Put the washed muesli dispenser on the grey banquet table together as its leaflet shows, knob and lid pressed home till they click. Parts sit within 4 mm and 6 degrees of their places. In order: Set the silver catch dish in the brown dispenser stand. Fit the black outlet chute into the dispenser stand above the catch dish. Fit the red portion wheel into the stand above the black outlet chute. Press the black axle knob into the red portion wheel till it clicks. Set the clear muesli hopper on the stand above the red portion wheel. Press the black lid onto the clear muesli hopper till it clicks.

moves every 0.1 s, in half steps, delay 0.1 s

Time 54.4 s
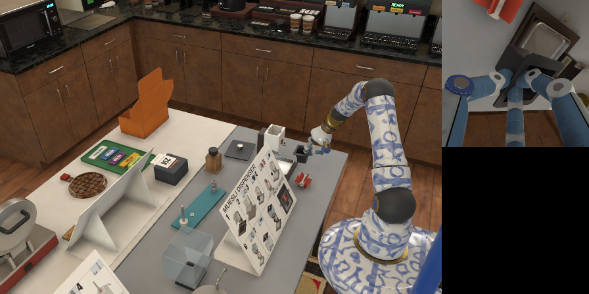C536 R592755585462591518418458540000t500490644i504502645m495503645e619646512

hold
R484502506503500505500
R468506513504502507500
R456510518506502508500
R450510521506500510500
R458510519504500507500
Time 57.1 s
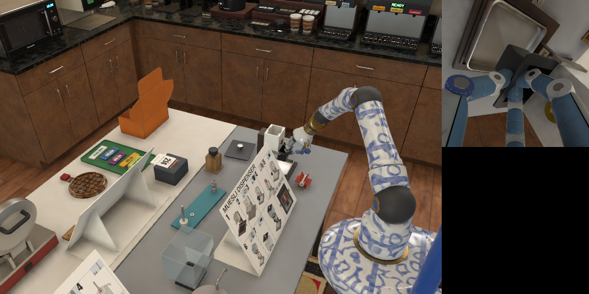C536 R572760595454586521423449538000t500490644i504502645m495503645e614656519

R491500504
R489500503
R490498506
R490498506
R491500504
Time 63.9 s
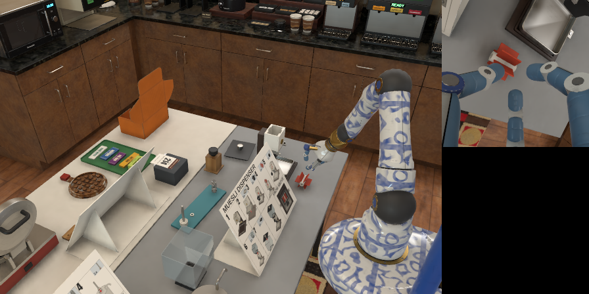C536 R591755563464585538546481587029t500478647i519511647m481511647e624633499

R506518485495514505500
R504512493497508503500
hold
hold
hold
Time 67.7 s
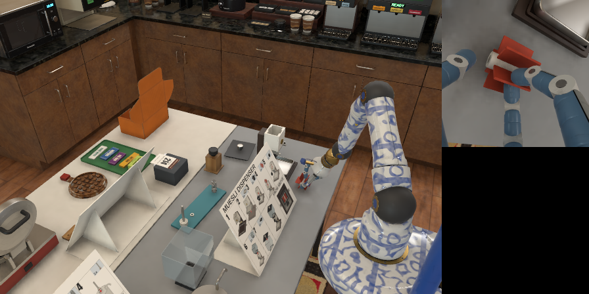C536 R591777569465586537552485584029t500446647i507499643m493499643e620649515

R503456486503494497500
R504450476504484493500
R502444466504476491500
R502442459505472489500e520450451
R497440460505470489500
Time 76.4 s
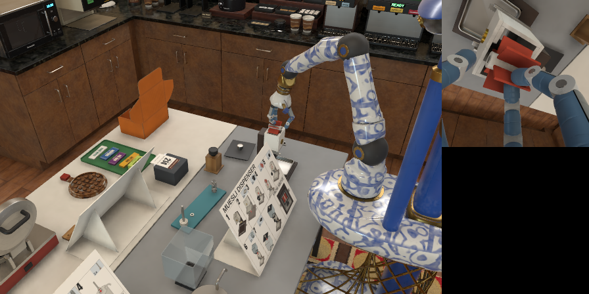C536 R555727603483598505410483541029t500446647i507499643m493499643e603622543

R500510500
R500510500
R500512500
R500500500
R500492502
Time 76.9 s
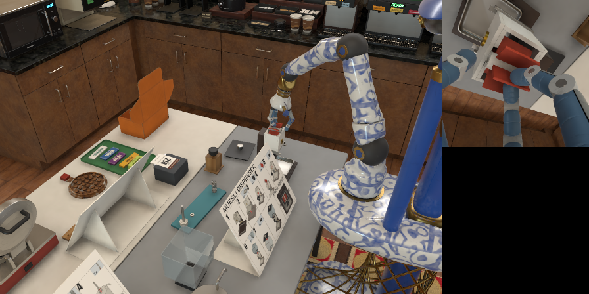C536 R555730603483598505410483541029t500446647i507499643m493498643e603622544

hold
hold
hold
hold
hold
R500502500
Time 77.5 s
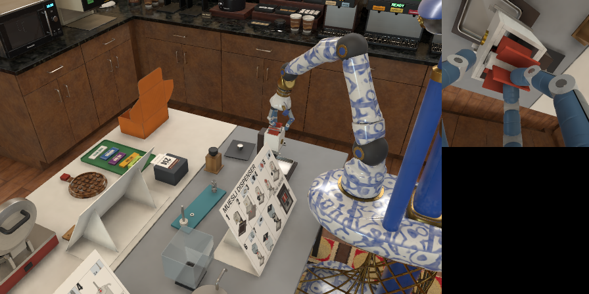C536 R555729603483598505410483541029t500446647i507499643m493498643e603622544

R500504500500502502500
R500508500
R500510498
R500510498
R500510500
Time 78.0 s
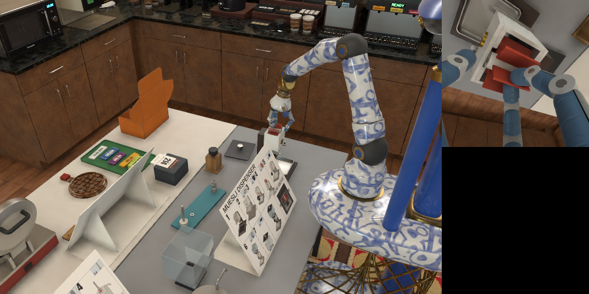C536 R555731603483598505411482542029t500446647i507499643m493498643e603623545

R500510500
R500510500
R500510500
R500512500
R500512500
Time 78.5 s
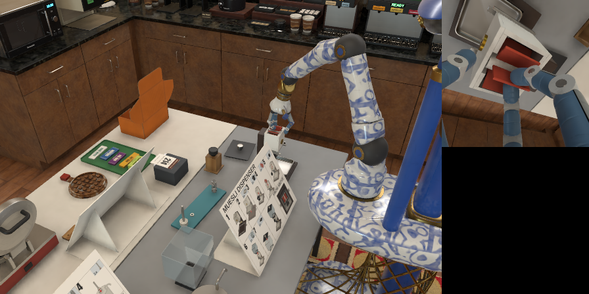C536 R555734603483598505411482542029t500446647i507499643m493498643e602623546

R500510500
R500510500
R500510498
R500510498
R500510500502500500500
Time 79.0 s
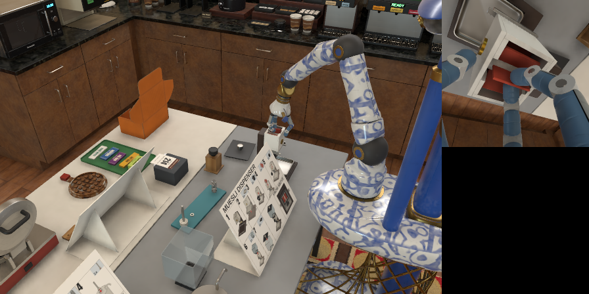C536 R555737603483598505411482542029t500446647i507499643m493498643e601624548

R500510502
R500510500
R500510500
R500510500
R500510500
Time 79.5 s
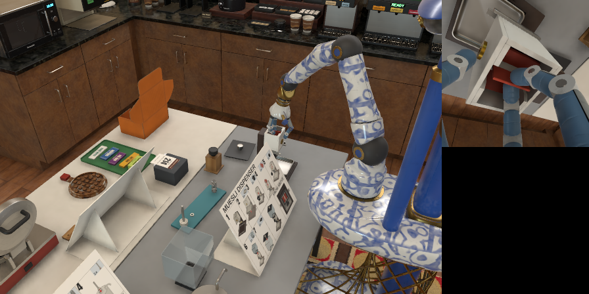C536 R555740603483598506411482542029t500446647i507499643m493498643e600626549

R500510498
R500506498
R500502500
hold
hold
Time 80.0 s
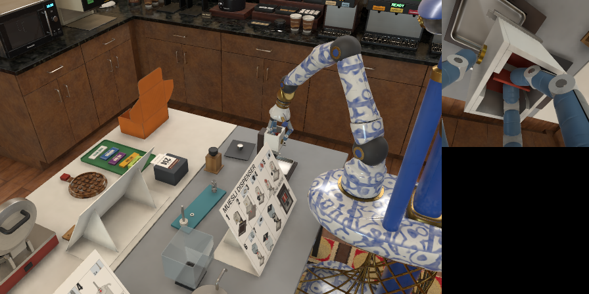C536 R555742603483598506411482542029t500446647i507499643m493498643e600626550

Ri492499496m508499496
R500498500i498500499m502500499
R500496500t500499500i501500500m499500500
R500494500t500498500i501501500m499501500
R500490500t500497500i501501500m499501500
R500484500t500496500i502502500m498502500
R500474500t500494500i509508501m491508501
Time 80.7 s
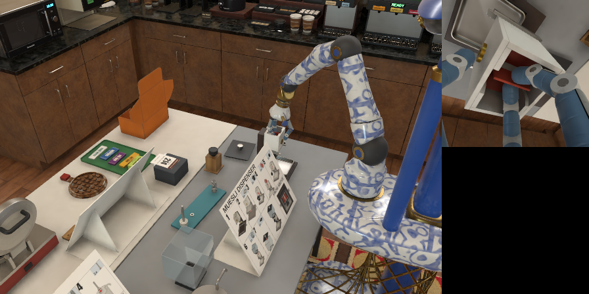C536 R555741603482598506411482542033t500444647i509499644m491499643e600626549

R500466500t500497500i514512502m485512502
R500458500t500499500i518515503m482515503
R498452500t500503500i519514503m481514503
R488458499498504500500t500504500i514510502m486511502
R473470500498508500500t500505500
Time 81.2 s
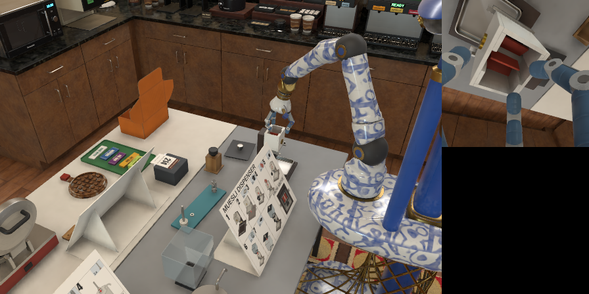C536 R555729603482598506411481542067t500441647i529516647m471515646e603622544

R451482498496514499500t500505500i504503500
R435490495496522499500t500505500
R423496494496528501500t500505500m499501500
R417498494496532501500t500504500
R419502495496534501500t500504500
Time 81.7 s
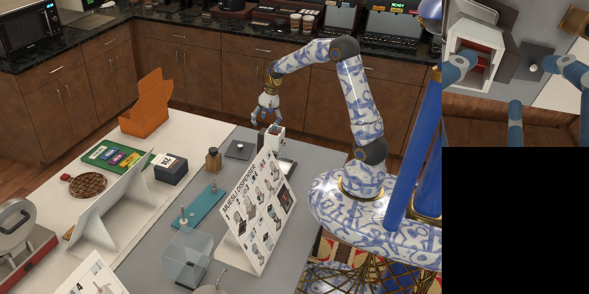C536 R540726602484599506419484557072t500448647i535520647m465520647e596625544

R423506494496534501500t500504500
R427508495496534501500t500505500
R427510495496534501500t500505500
R429514495496534501500t500505500
R431518496498534501500t500504500
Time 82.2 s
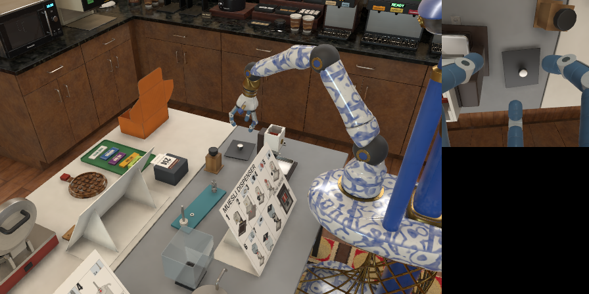C536 R519727601486599506443487581068t500455647i535520647m465520647e581633546

R431522497498534501500t500503500
R431526497496534501500
R431536497496534501500
R433544498496532501500
R438550499498530501500
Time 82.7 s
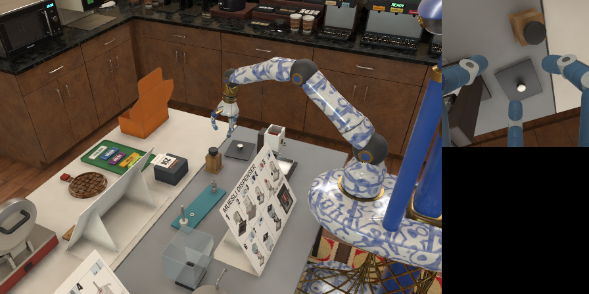C536 R498736600489599505475492597066t500459647i535520647m465520647e563651548

R448552502498526501500
R458546502498520501500
R472536504500512502500
R485520503501506502500
hold
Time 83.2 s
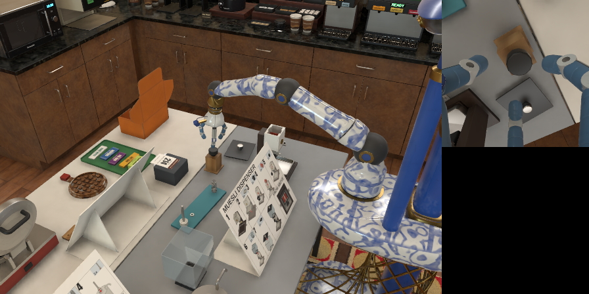C536 R486747600490599505494494600065t500459647i535520647m465520647e556664549

hold
hold
R504512507t500503499i496498499m503498499
R509526513t500510498i487493497m513493497
R511540515t500503499i496498499m504498499
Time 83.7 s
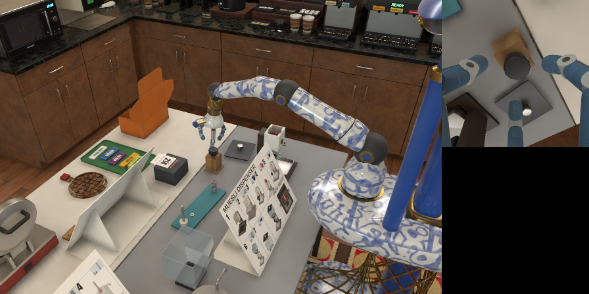C536 R486749600489599506495494600065t500459647i535520647m465520647e555665550

R508548516t500510498i488493497m513493497
R505550514t500497501i506503501m495503501
R502548509
R499538504m492504502
R498526501
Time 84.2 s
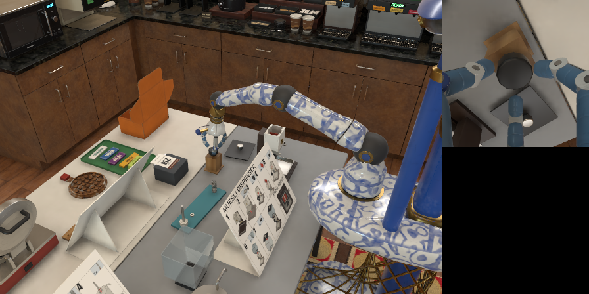C536 R488762604489599506495494600055t500464646i531517646m470518646e554674553

R498514500
R500504500
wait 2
Rt500502500i498499500m502499500
Rt500505500i496498500m504498500
hold
